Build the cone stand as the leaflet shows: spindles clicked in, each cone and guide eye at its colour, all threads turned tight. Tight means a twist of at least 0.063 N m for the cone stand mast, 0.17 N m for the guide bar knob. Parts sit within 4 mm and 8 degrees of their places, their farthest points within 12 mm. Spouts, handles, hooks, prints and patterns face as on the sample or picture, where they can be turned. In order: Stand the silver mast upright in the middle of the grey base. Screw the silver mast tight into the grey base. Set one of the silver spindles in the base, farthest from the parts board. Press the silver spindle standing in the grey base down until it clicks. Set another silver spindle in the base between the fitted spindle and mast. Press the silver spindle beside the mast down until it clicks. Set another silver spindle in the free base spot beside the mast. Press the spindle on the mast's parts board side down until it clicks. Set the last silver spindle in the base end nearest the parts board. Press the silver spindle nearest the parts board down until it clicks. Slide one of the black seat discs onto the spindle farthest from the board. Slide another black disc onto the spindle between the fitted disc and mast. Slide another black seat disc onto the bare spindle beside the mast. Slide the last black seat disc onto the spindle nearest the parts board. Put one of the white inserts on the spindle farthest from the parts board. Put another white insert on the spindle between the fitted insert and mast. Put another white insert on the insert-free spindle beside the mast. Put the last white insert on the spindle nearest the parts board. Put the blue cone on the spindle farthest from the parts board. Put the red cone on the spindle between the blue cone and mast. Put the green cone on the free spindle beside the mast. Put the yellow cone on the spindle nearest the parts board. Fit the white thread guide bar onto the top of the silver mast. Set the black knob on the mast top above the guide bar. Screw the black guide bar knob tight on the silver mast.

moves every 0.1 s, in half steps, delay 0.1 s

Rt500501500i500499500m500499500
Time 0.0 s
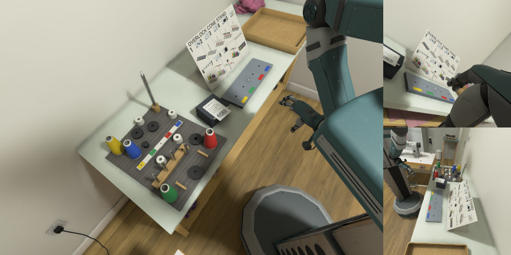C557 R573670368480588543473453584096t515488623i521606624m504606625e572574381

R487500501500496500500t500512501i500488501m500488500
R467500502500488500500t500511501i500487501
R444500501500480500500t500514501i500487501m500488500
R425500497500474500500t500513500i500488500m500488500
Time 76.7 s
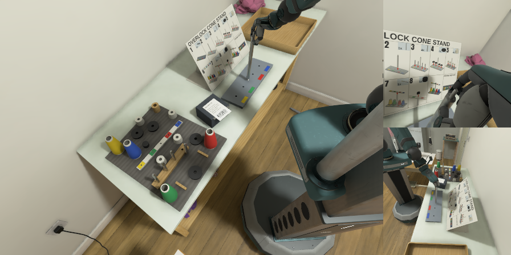C557 R549647455471596501495497600005t518532607i518559608m506545564e594536369

R502502501
R502504501
R502506501
R503506499
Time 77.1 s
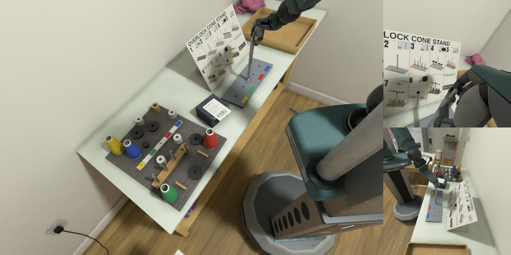C557 R550648456471596502495497600005t518532607i518559608m506545564e594536370

R503506499
R502504501
R500506500
R500508500
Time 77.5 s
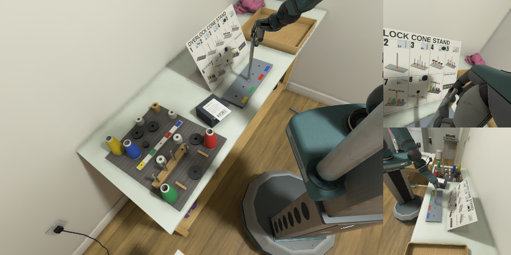C557 R550649456471596502495497600005t518532607i518559608m506545564e594536370

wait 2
R500504500
R500502500
R500500500
R500498500
R500496500
R498494499
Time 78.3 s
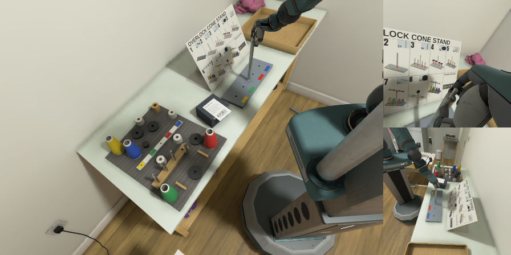C557 R550649456471596501495497600005t518532607i518559608m506545564e594536370

hold
R500498500
hold
hold
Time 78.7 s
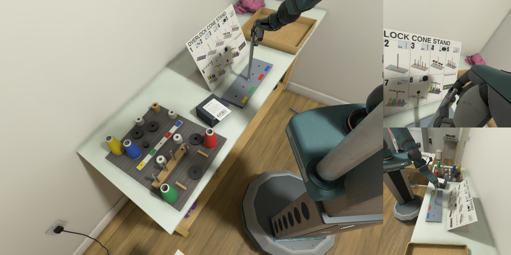C557 R549648455471596501495497600005t518532607i518559608m506545564e594536370

R500500500
R498500499
hold
R500502500
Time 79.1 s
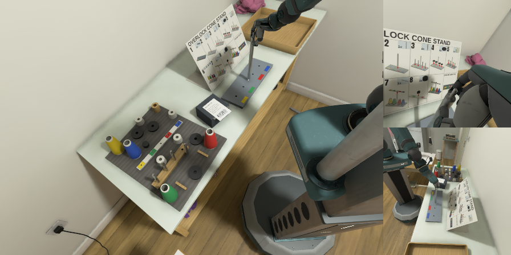C557 R549648456471596501495497600005t518532607i518559608m506545564e594536370

R502504501
R502504501
R500504500t499503498i501494496m500501499
R500504500
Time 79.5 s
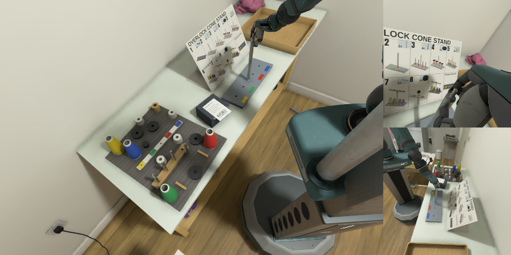C557 R549649456471596501495497600005t518532607i518559608m506545564e593537371

R500502500
hold
hold
R506500500
R511502499500502500500
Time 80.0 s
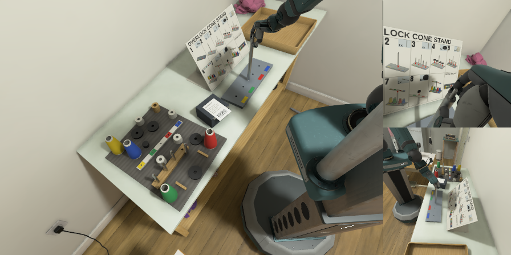C557 R549650456471596501495497600005t518532607i518559608m506546563e593537371

R509504499
R505506498
R503504499499504502500
R502502501500508506500
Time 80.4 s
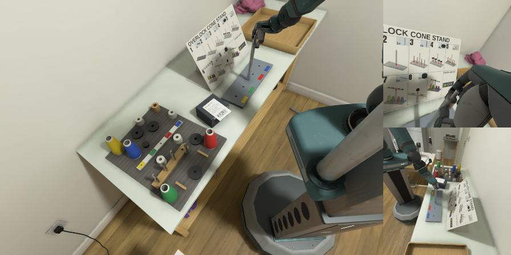C557 R551651455471596502496497600005t517532607i518559608m506546563e594537371

R502502501500514513500
R502502501500516517500
R500502500500518519500
R500502500500518519500
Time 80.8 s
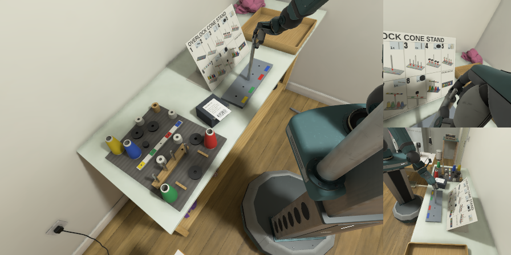C557 R551651455463593505506497600005t517532607i518559608m506546563e594537371

R500502500502516518500
R500502500502514518500
R500502500502512513500
R500502500501508509500
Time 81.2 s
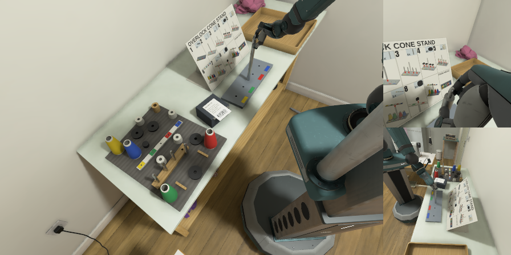C557 R550650455451587511518498598005t517532607i518559608m506546563e594537372

R500502500501504504500
R500502500501502503500
hold
hold
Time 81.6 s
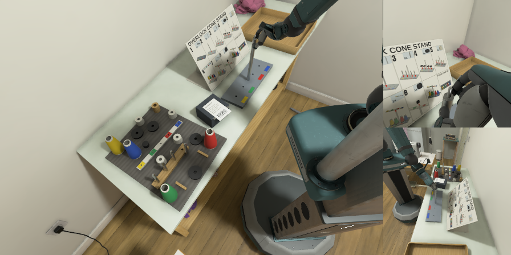C557 R550650455448584514522498597005t517532607i518559608m506546563e594537372

Rt500502499i501496498
R497498501t500501500i500498500
Rt500499500i500501500
Rt500496500i500503500
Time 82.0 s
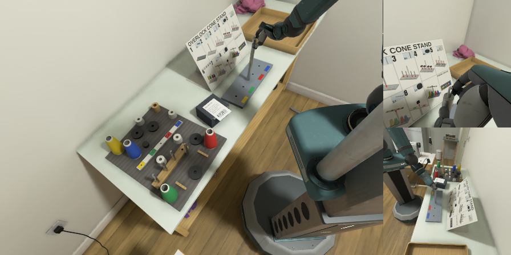C557 R550650455448584514522498597005t517532607i518560608m506546563e594537372

R500500500t500494500i500505499
Rt499490500i498511499m500499505
R500494500499496496500t500494501i499509500m500498507
R500486500499492491500t500497499i499505500m500498507
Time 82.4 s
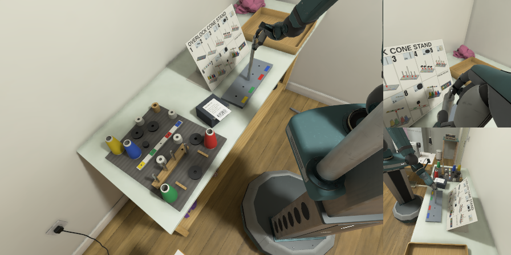C557 R550650455448584514522498598017t516524607i517568607m506545565e594537372

R500480500499488485500m500500506
R500472500500484481500t500501499m500500504
R499468502499480478500m500500503
R500464500498478476500m500500502
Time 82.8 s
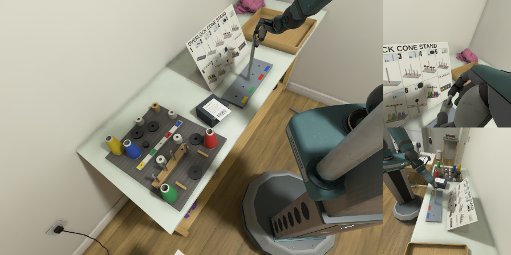C557 R551645455457590509511496599019t517523606i517571608m506544573e595535369

R500466500500476475500
R499470502500474475500
R499476502500474475500
R497478501501474477500
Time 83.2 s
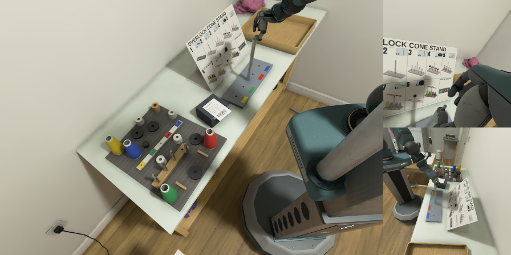C557 R551639455474597502492496600019t517523606i517571608m506544574e596533365

R498478499503474478500
R498478499501474477500
R497480501501474479500
R499484502501478484500
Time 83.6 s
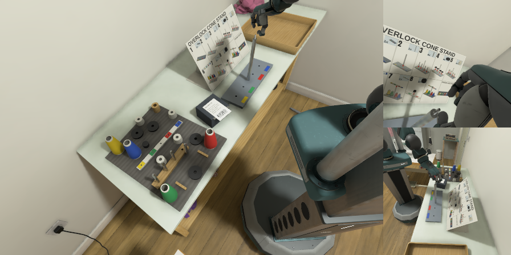C557 R552634455491600500472498596019t517523606i517571608m506544574e597532363

R500488500500482487500
R500490500501486490500
hold
R500498500
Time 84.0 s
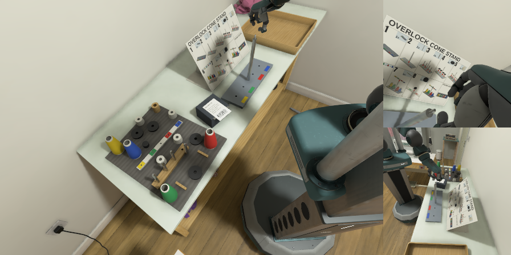C557 R552632456500600500460500592019t517523606i517571608m506544574e597532362

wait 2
Rt500500501i500501502m500500501
Rt501495509i499508511m499501512
Rt502482517i501521517m498509532
Rt499471516i502527514m498538546
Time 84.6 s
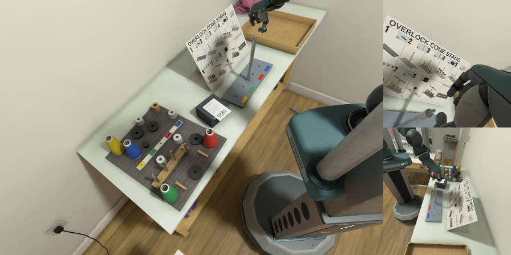C557 R552632456500600500460500592024t517521612i516576615m506543581e597532362

Rt500471508i504522506m499559537
Rt498481500i504511500m500545519
Rt498492498i503506499m500526503
Rm500512499
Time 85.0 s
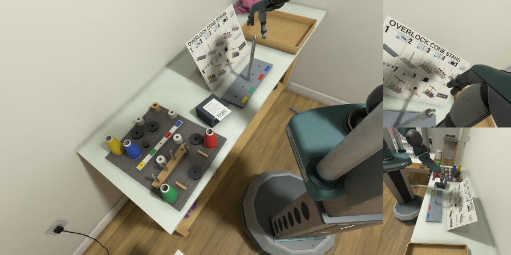C557 R552632456500600500460500592095t517489624i520602625m504597626e597532362

hold
R500502500t500512501i500489500m500488500
R500506500t500511501m500488500
R500508500t500514501i500488500m500488500
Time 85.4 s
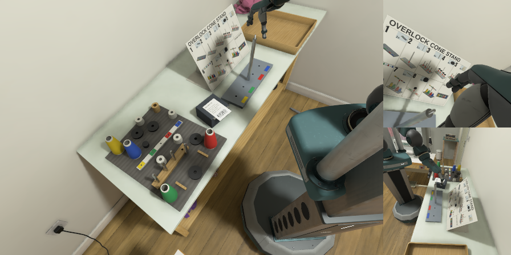C557 R552632456500600500460500592088t515494624i521597626m504598625e597532362

R500508500t500512500i500490500m500488500
R500510500t500512500i500488500m500488500
R500510500t500511500i500489500m500488500
R500510500t500511500i500489500m500488500
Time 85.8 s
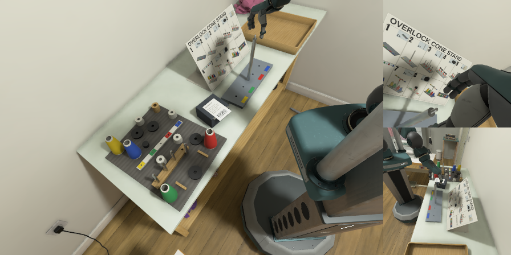C557 R552634456500600500460500592058t515509625i521582626m504583625e596532363

R500508500498500499500t500510500i500488500m500488500
R501508498t500509500i500495500m500495500
R500508500t500508500i500494500m500495500
R500508500t500502499i500496499
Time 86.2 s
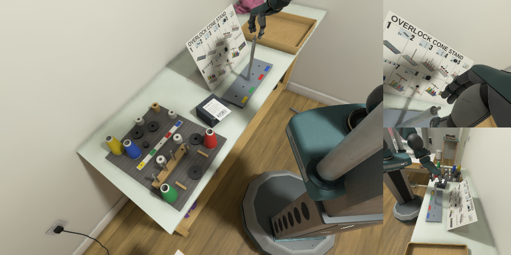C557 R552636455500600499460501592036t515521625i521572626m504572625e596533364

R500510500t500503500i500497500
R500510500t500503499i500498499
R500508500t500507499i500496499m500498499
R501508498t500501500i500499500m500499500
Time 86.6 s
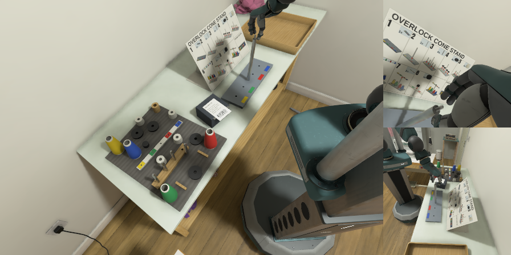C557 R552638455500600499460501592028t515525624i521568625m504569625e595533365

R499510497t500503500i500498500m500498500
R498510499t500498501i500503501m500501501
R500510500m500501500
R500508500
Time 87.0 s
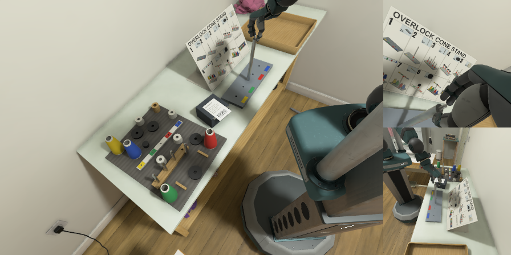C557 R551640455500600499460501592025t515527624i521567625m504568626e595534366

R500508500
R500508500
R500508500
R501508498
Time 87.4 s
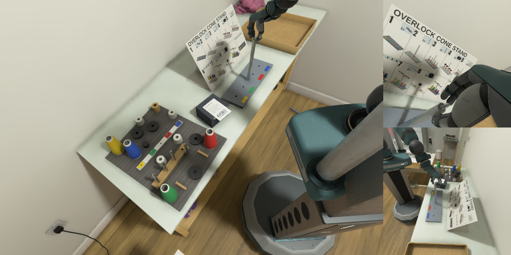C557 R551642455500600499460501592028t515526625i521569625m504568625e594535367

R501508498
R500506500
hold
hold
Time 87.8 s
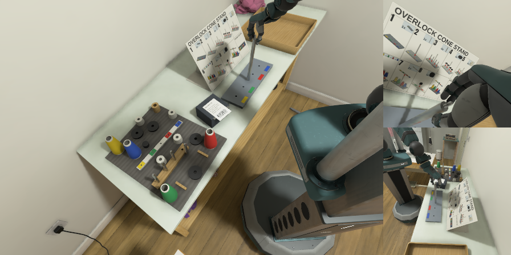C557 R551644455500600499460501592028t515526625i521569625m504568625e594535368

R500500500
hold
R507500504
R520500511500504500500
R521502518
R507502522502502501500
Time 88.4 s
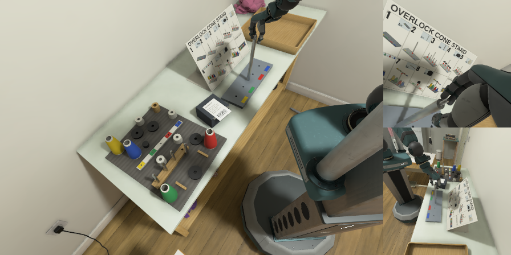C557 R554644457500600499462501592028t515526625i521569625m504568625e594535368

R489500513502498501500
R478500497500496500500
R471500486500494500500
R465500486500492500500
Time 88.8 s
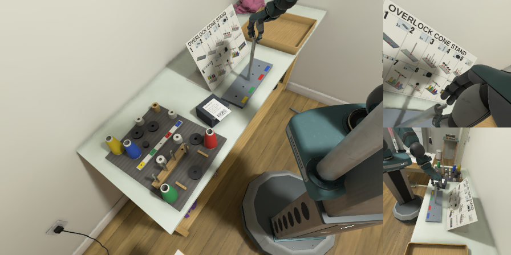C557 R551644458500600500460500592029t512524625i521569626m504568625e594536370

R473500480500494500500
R495500465500496500500t503504499
R516500465500500500500
R525498488500504500500
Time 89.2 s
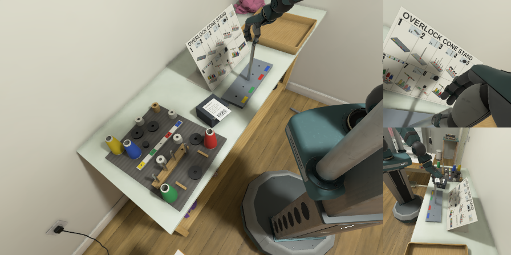C557 R548644452501600500456500590028t515525624i521569626m504569625e593535368

R528502510500506500500t500499500
R533502514498508499500
R524500521500506500500
R506498538500504500500i500498500
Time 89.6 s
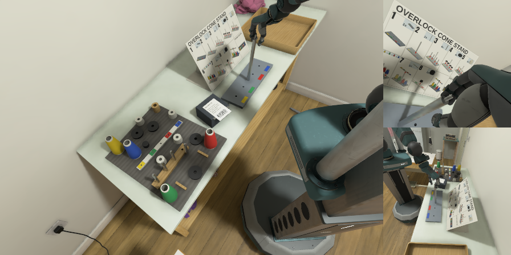C557 R554644454500600500461500592029t516525624i521570626m504569625e595534367

R486500535500500500500
R476502509500496500500
R470500488500494500500
R465498486500492500500t502502500
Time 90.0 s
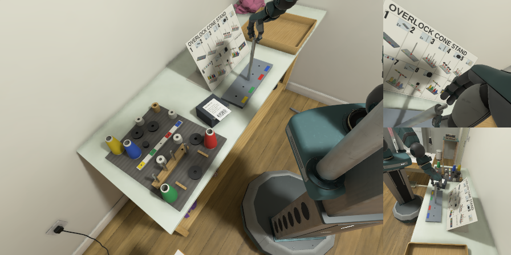C557 R551644458501600500460501592030t513523624i521568626m504569625e594536370

R475500481500494500500
R495502465t502504500
R516500465t500502500
R527498488502504501500t500501500
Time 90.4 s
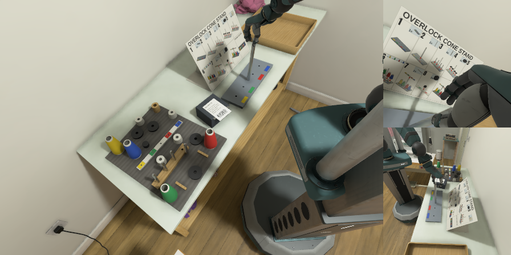C557 R548644452500600500457501590028t516526624i521568626m504569625e593535368

R531500508500506500500t500499500
R533502514498508499500t500499500
R524500523500506500500
R506500538500504500500
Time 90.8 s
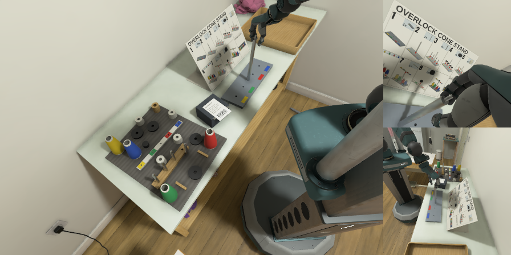C557 R554644454500600500461500592029t515525624i521570626m504569625e595534367

R486500535500500500500
R476500509500496500500
R470498488500494500500
R465498484500492500500
